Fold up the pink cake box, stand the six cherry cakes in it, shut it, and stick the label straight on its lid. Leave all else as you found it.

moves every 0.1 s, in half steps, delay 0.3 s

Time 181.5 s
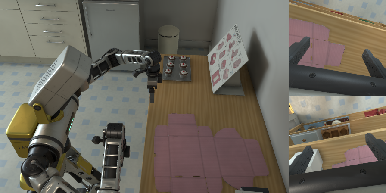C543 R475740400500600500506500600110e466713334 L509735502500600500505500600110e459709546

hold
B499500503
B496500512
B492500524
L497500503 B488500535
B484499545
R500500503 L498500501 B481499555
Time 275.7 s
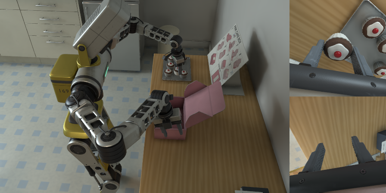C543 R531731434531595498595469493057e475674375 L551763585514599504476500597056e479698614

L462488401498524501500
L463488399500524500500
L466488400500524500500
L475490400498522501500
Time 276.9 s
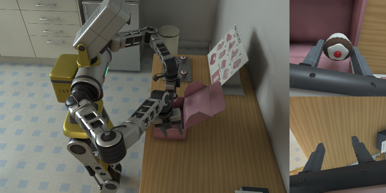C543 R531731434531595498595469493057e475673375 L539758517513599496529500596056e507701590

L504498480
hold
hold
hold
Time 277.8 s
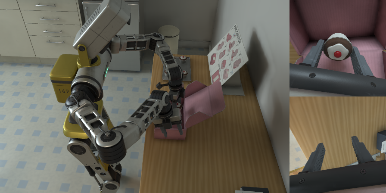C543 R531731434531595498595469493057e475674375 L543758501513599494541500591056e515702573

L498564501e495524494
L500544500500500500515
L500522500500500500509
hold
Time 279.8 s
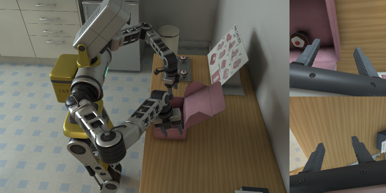C543 R531731434531595498595469493057e475674375 L540761536513599494542500591071e497700602

L527502596501502502500
L543502592
L550500592
L551500593
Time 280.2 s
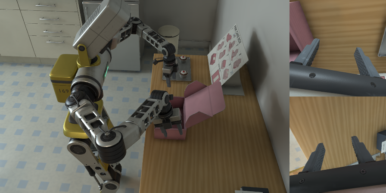C543 R531731434531595498595469493057e475674375 L539761558513599494542500591074e482697613

L551500593e506496498
L552500590e513492494
L552500590502502499500
L548500586
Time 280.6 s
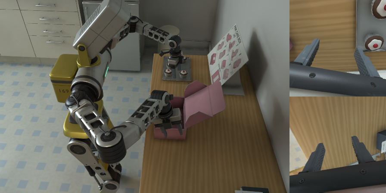C543 R531731434531595498595469493057e475674375 L550761579512599494543501590074e479697614

L527502553
L509500516
hold
hold
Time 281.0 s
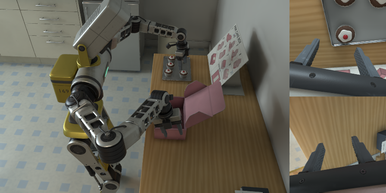C543 R531731434531595498595469493057e475674375 L561761599512599493544501590074e483697612

L504536499
L506570498
L506578498
L504566499
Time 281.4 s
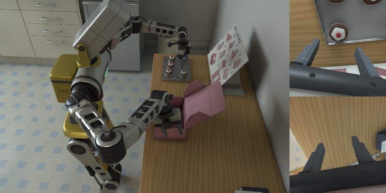C543 R531731434531595498595469493057e475674375 L562761601512599494544500590074e484697612

L502554499
L499542498500500500479
L500524500
L502510499
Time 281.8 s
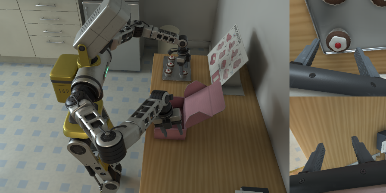C543 R531731434531595498595469493057e475674375 L563776601512599494544500590074e487702609

hold
hold
hold
L500500500
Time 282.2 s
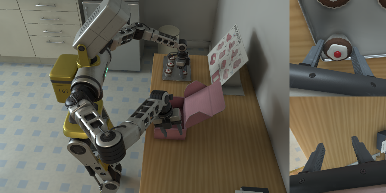C543 R531731434531595498595469493057e475674375 L563781600512599494544500590057e488705608

L499466496
L495428488
L485426468500502500500
L476448444500506500500e483476514
L469468424500506500500e488482510
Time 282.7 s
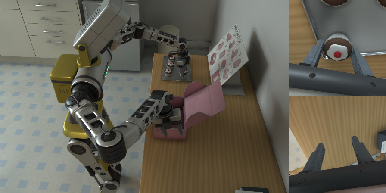C543 R532731434531595498595469493057e475674375 L563777600512599494544500590056e487704608

L463480411498506501500e492488507
L460486405498508501500
L461484406498508501500
L461484406498508501500
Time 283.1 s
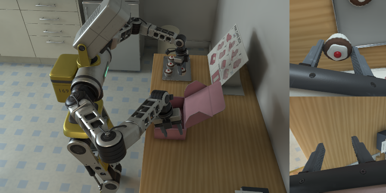C543 R531731434531595498595469493057e475673375 L557766586513599494547500588056e483698612

L461486406500508500500
L462486404500508500500
L460484405498508501500
L461484406498508501500e533500477
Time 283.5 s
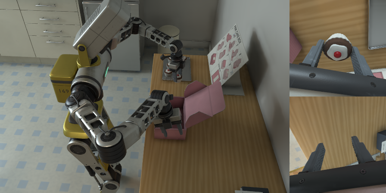C543 R531731434531595498595469493057e475674375 L548763565512599493552500585056e484698612

L461486406500508500500e539498472
L466488405500508500500
L473490404498508501500
L492494402498508501500
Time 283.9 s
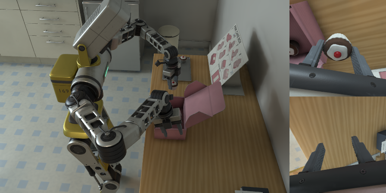C543 R531731434531595498595469493057e475673375 L540759545511599492557500582056e490698608

L507498401500508500500
L515500398500508500500
L515500398500508500500e555500413
L515500398499508498500
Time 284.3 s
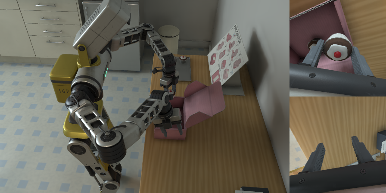C543 R531731434531595498595469493057e475674375 L536758523510599491562500578056e501700597

L516498399499508498500
L514500400499508498500
L514500406499506498500
L508500442500504500500
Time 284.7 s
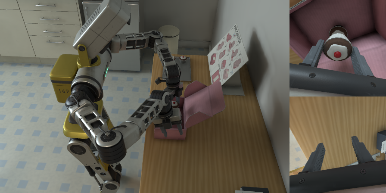C543 R531731434531595498595469493057e475674375 L539758500510599491567500575056e513701578

L503498482
hold
L500500503
hold
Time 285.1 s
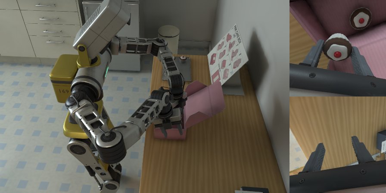C543 R531731434531595498595469493057e475674375 L541758484510599491569500572056e518702560

hold
L500542500
L500582500
L500592500e492540494
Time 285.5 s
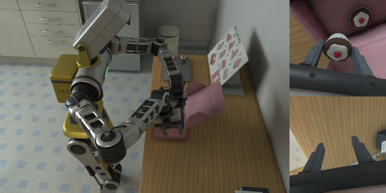C543 R531731434531595498595469493057e475674375 L541758485510599490569500572056e518702560

L500580500e492532494
L500564500
L500544500499500498514
L500522500499500498508
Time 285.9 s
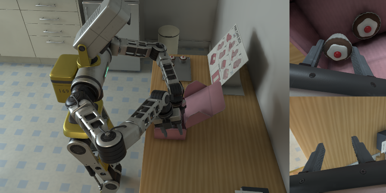C543 R531731434531595498595469493057e475674375 L541774485509599491569500572056e517709559

L498508501500500500500
hold
L500492500
L500452500
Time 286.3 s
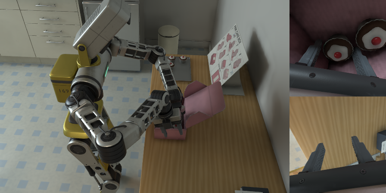C543 R531731434531595498595469493057e475673375 L541782485510599490569500572064e516713558

L501412502
L499406514500498500500
L498422531499494498503e503456537
L498454562499490496500
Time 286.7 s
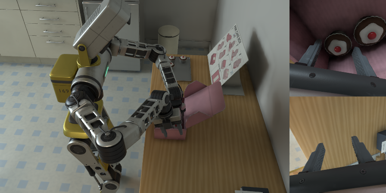C543 R531731434531595498595469493057e475673375 L541775485510599490569500572064e516712559

L498482592499486496500
L497496606498484494500
L495500607496482493500
L495500607499482493500
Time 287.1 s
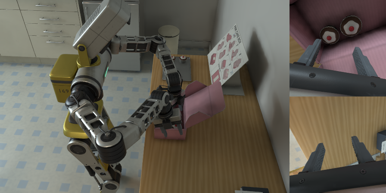C543 R531731434531595498595469493057e475673375 L541761495513599490565499576067e516703568

L496500609499482493503e441486588
L496500609498482494500
L495500610498482494500
L495502610499482493500
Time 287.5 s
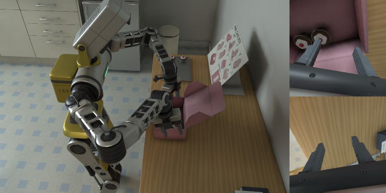C543 R531731434531595498595469493057e475673375 L540760519520597490554497584068e507702589

L496500609499484493503
L496500609498484494500
L496500609498482494500
L500500611498482491500
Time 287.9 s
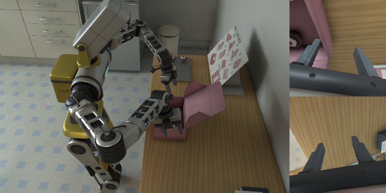C543 R531731434531595498595469493057e475674375 L539761543527596492542496591074e490700607

L505500610498482491500
L516500608499482493500
L531500606499482493500
L538500605499482493500
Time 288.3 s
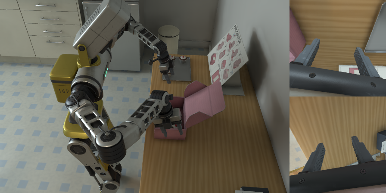C543 R531731434531595498595469493057e475674375 L539760568533594494530496595073e471696618

L538500605496482493500
L536500603496482493500
L536500603499482493500
L538500605499482493500
